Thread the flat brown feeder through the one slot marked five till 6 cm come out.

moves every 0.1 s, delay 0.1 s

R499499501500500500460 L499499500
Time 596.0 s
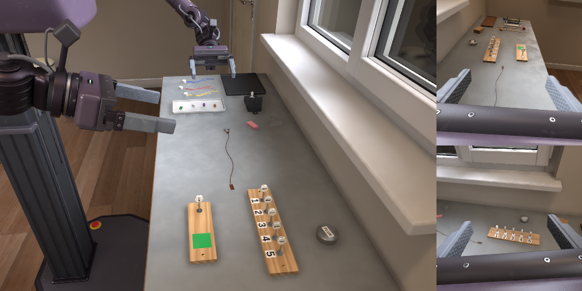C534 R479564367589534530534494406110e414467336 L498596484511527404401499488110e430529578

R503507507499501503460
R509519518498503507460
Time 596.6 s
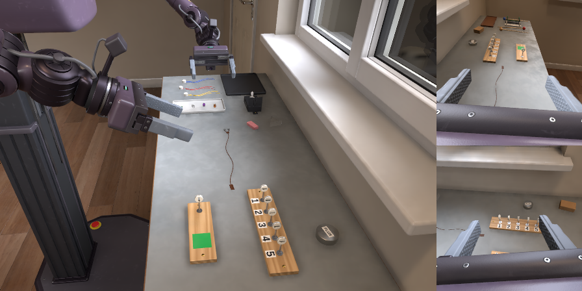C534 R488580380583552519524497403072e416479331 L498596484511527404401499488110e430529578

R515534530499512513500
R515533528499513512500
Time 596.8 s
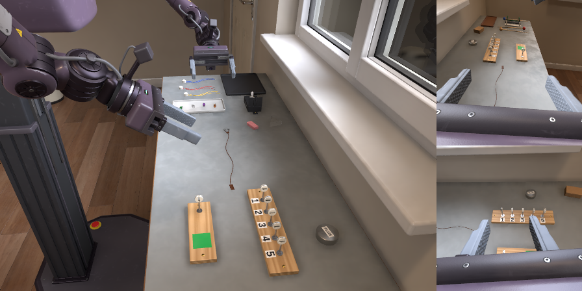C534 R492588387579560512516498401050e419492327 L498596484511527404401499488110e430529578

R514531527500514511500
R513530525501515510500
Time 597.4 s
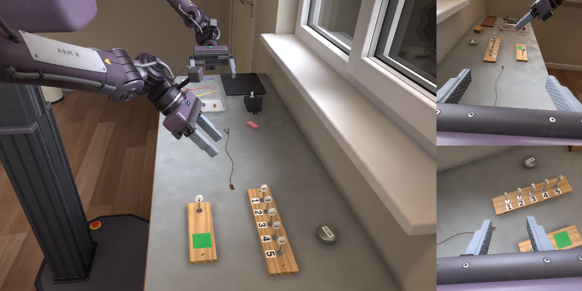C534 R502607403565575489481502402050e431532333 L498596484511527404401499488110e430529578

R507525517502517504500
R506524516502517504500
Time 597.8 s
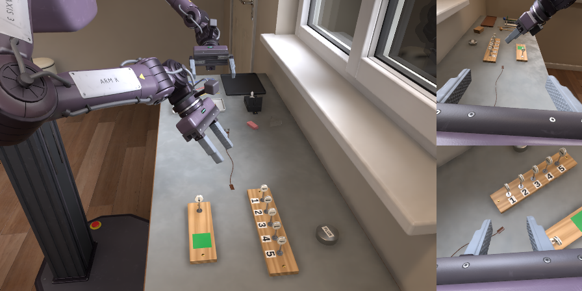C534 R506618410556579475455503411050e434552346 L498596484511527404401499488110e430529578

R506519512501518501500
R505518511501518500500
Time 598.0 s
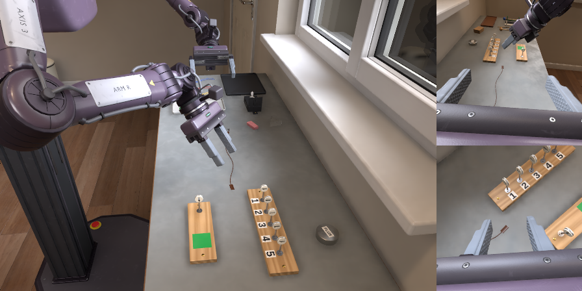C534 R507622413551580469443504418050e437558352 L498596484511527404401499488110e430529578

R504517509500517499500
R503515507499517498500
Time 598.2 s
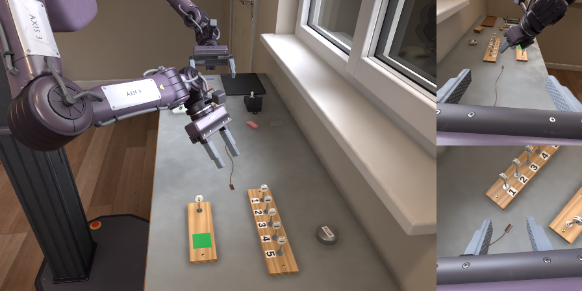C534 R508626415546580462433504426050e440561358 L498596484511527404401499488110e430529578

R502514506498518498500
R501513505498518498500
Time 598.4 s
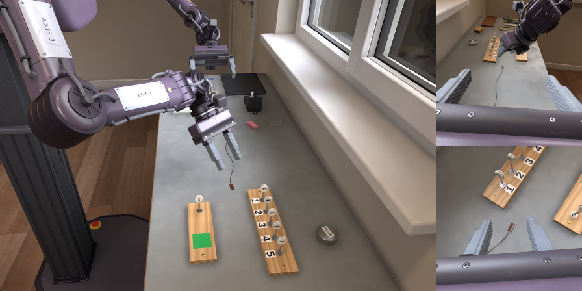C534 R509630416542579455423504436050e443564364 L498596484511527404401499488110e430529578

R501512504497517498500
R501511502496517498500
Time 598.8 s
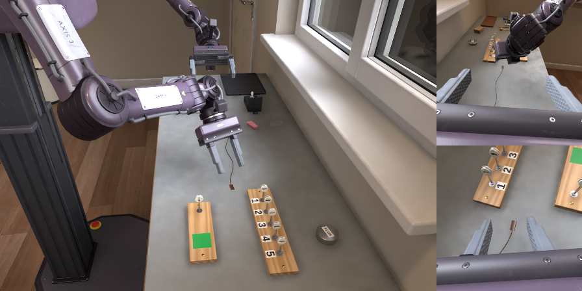C534 R510635417530574440409503458050e448567376 L498596484511527404401499488110e430529578

R498508500494515499500
R498506499495513499500
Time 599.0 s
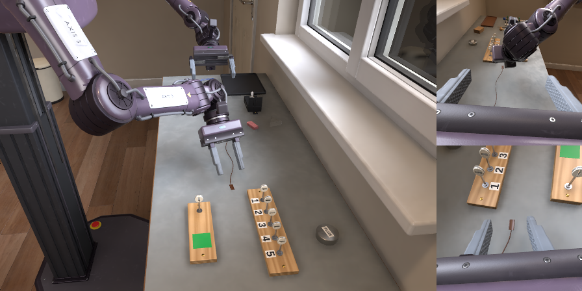C534 R510637418523571434405501469050e450568382 L498596484511527404401499488110e430529578

R497504498495511500500
R498503498496509500500
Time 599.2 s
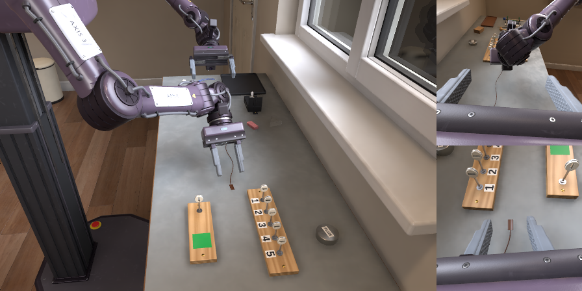C534 R509638418517568429403500477050e451569387 L498596484511527404401499488110e430529578

R499502499498505500500
R499500499
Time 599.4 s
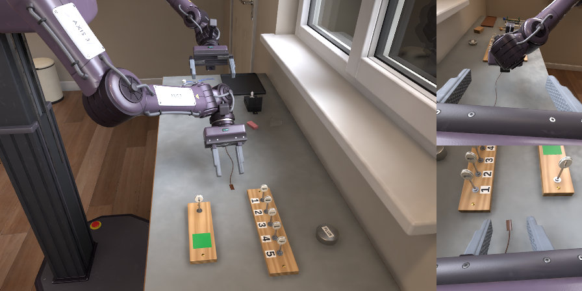C534 R509639418513567427402500482050e451569389 L498596484511527404401499488110e430529578

R498499499500500500500
hold
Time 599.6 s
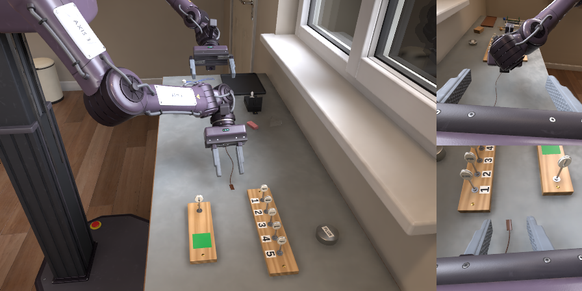C534 R509639417513567427402500482050e451569389 L498596484511527404401499488110e430529578

R499500499
hold
hold
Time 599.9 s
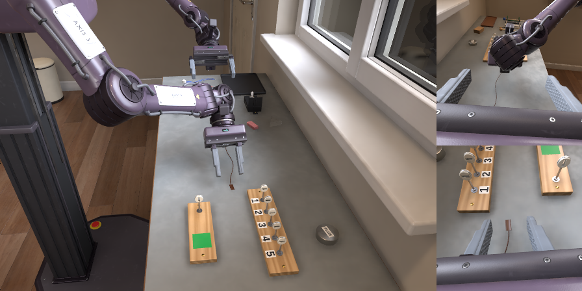C534 R509639417513567427402500482050e451569389 L498596484511527404401499488110e430529578

R499499498
hold
hold
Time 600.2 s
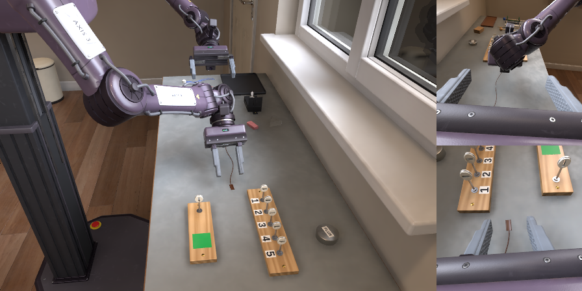C534 R509639417513567427402500482050e451569389 L498596484511527404401499488110e430529578

hold
R499500499500500500480
R500502499499500500500
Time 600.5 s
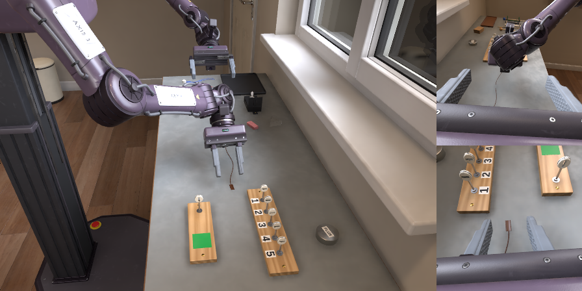C534 R509639417513567427402500482050e451569389 L498596484511527404401499488110e430529578

R500503499498500500500
R500503499498500499500
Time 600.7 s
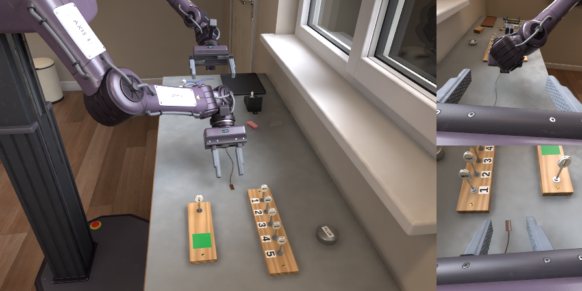C534 R509640417513566426402499482035e452569390 L498596484511527404401499488110e430529578

R500504498498499499500
R500504499
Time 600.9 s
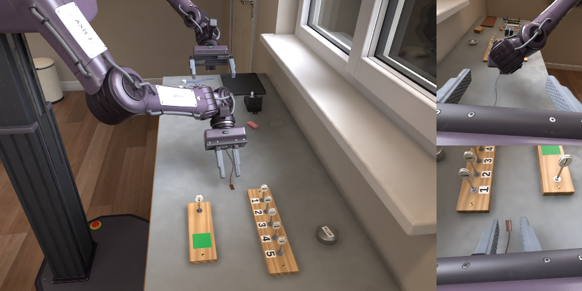C534 R509641417514564425402500481030e452569391 L498596484511527404401499488110e430529578

R500504499499500500500
R500504498499500499500
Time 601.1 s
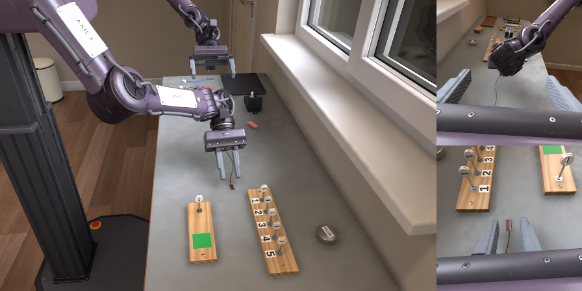C534 R509642417514564424402499481030e452569392 L498596484511527404401499488110e430529578

R500504498499499499500
R500503498499499500500
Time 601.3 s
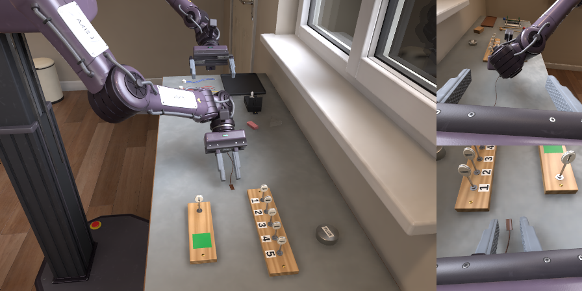C534 R510643417515563424402500481030e453569393 L498596484511527404401499488110e430529578

R500503498499500500500
R500504497499500500500
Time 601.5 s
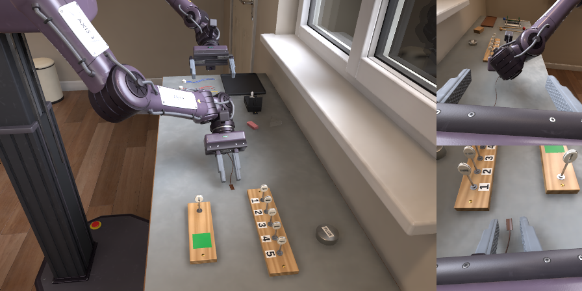C534 R510644416515562423402500481030e453569393 L498596484511527404401499488110e430529578

R500504498
R500503498
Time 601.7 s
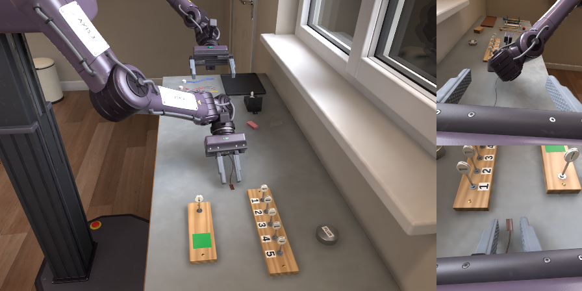C534 R510645416515562423402499480030e453569394 L498596484511527404401499488110e430529578

R499502498
R499502498
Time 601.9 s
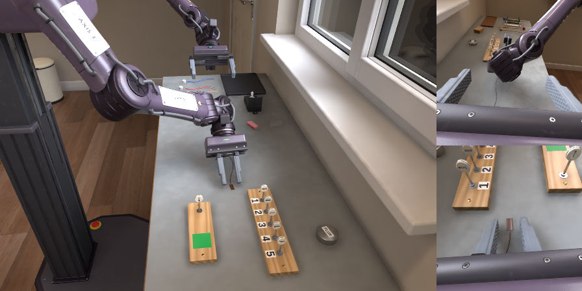C534 R510645416515562423402499480030e453569394 L498596484511527404401499488110e430529578

R499502499
R499502498
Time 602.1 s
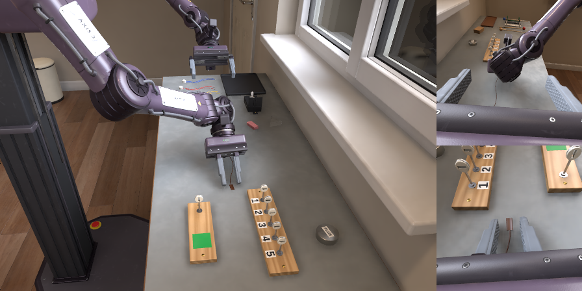C534 R510645416515562423402500480030e453569395 L498596484511527404401499488110e430529578

R499500499
hold
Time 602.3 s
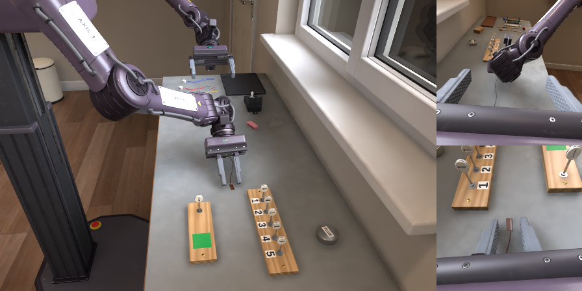C534 R510645416515562423402500480030e453569395 L498596484511527404401499488110e430529578

hold
hold
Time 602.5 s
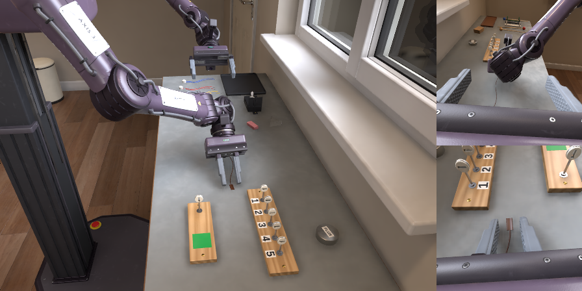C534 R510645416515562423402500480030e453569394 L498596484511527404401499488110e430529578

hold
hold
R499500499500500500470
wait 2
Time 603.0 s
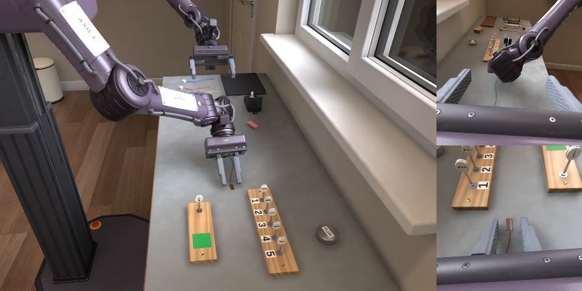C534 R510645416515561423402500480024e453569395 L498596484511527404401499488110e430529578

hold
hold
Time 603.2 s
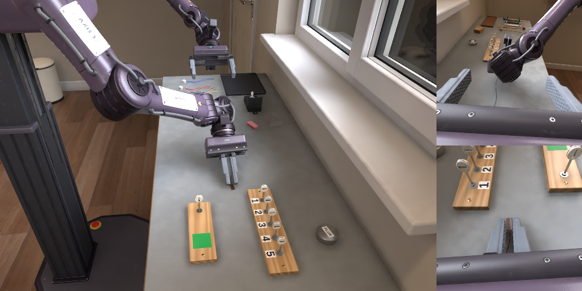C534 R510645416516561423402500480009e453569395 L498596484511527404401499488110e430529578

hold
hold
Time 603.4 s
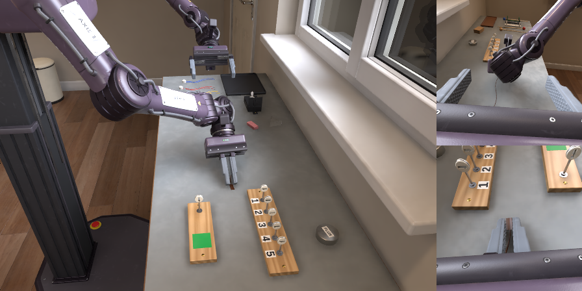C534 R510645416515562423402500480009e453569395 L498596484511527404401499488110e430529578

hold
hold
R502489498
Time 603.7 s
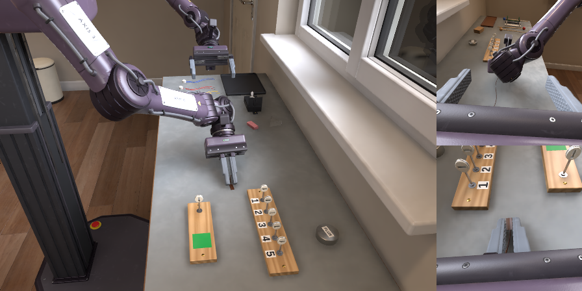C534 R510645416515561423402499480009e453569395 L498596484511527404401499488110e430529578

R505478497
R510470492500502500500
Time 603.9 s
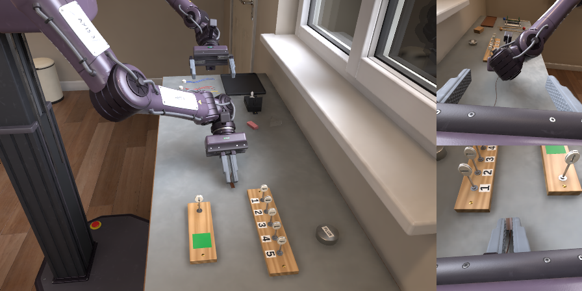C534 R511641416515562423402500480009e453568392 L498596484511527404401499488110e430529578

R514467485
R520469475500503500500
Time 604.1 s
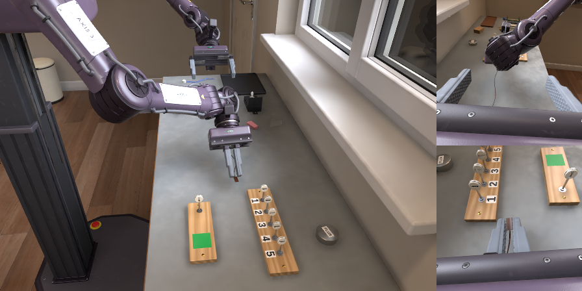C534 R514634413514562423402499482009e455567388 L498596484511527404401499489110e430529578

R523474465500503499500
R523482457500503499500
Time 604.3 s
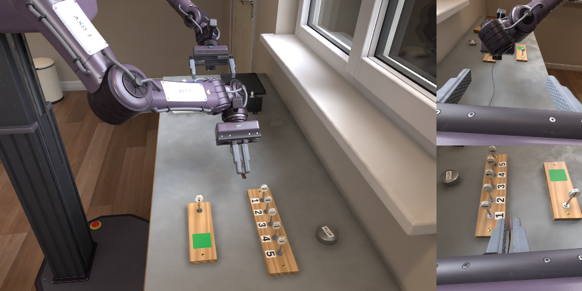C534 R519628405512562422401500484009e455565383 L498596484511527404401499488110e430529578

R522490453500502500500
R519496450500502500500
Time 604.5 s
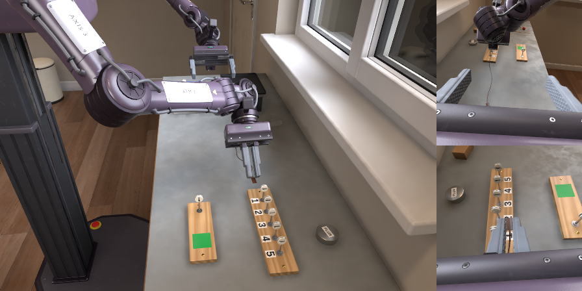C534 R524626395511562422401500486009e455564378 L498596484511527404401499488110e430529578

R516500450
R512502455500501500500
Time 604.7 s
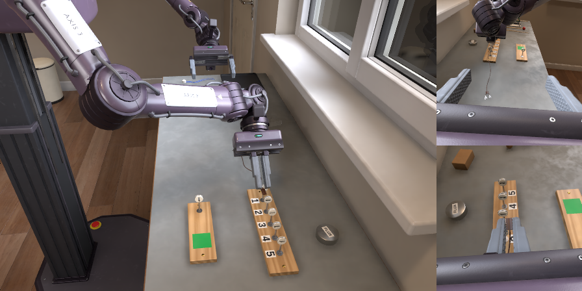C534 R528626384510562422401500487009e454562374 L498596484511527404401499488110e430529578

R510503461500501500500
R507504469
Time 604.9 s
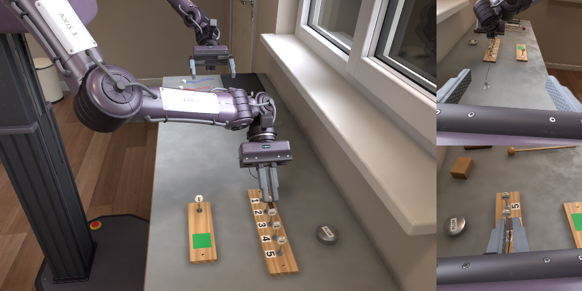C534 R531626375509562422401500488009e454562371 L498596484511527404401499488110e430529578

R503503477500501500500
R501501487
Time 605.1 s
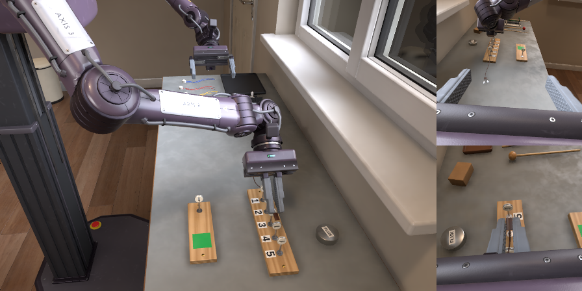C534 R532627369508562422401499489009e453561370 L498596484511527404401499488110e430529578

hold
hold
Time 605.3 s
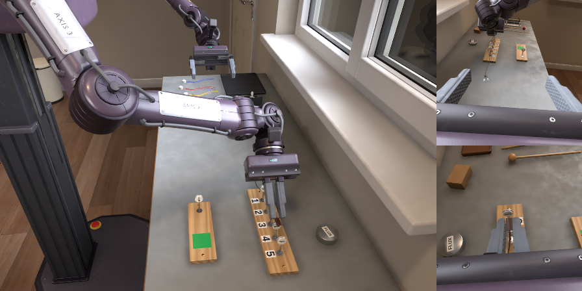C534 R532627368508562422401499489009e453561370 L498596484511527404401499488110e430529578

hold
hold
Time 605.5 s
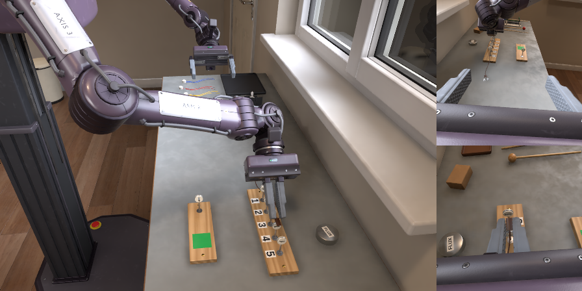C534 R532627368508562422401499489009e453561370 L498596484511527404401499488110e430529578

hold
R498499500
R498499501
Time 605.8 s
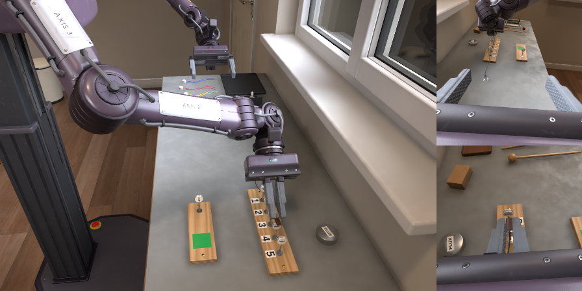C534 R532627368508562422401499489009e453561370 L498596484511527404401499488110e430529578

hold
hold
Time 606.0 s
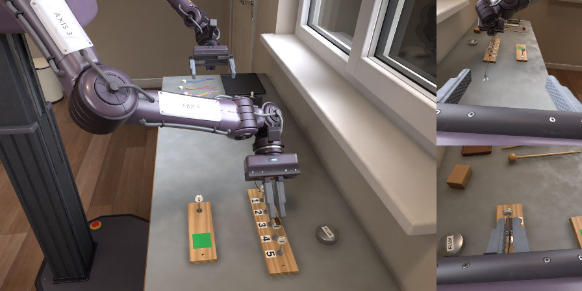C534 R531627369508562422401499489009e453561370 L498596484511527404401499488110e430529578

hold
R499500498
